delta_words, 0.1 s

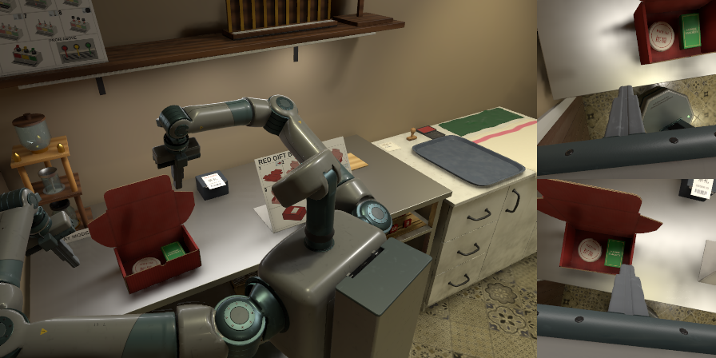R -305 662 1065, -17 94 30, 86 0 51, 0. L -573 773 841, 14 95 27, 85 -25 46, 0. Base. Camera 1871, -1 52 85, 100 3 0

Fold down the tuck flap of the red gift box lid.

R right 0 tipaway 0 open 1 L right 1 down 18 tipaway 0 open 1 B500500500
